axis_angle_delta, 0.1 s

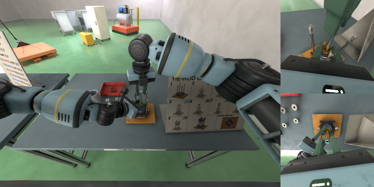R 519 -2 183, 0 0 -100, 23 -97 0, 24. L 519 -2 99, 62 -63 -47, -71 -70 0, 31. Base. Head 0 45. Camera 191 0 503, 71 0 -71, 0 -100 0

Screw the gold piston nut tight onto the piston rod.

right rotation: 0.00 0.00 -1.00 28.5
left position: 0.0 0.0 0.0; rotation: -0.67 0.74 -0.01 0.1; gripper: 2.3
base: 0.0 0.0 0.0
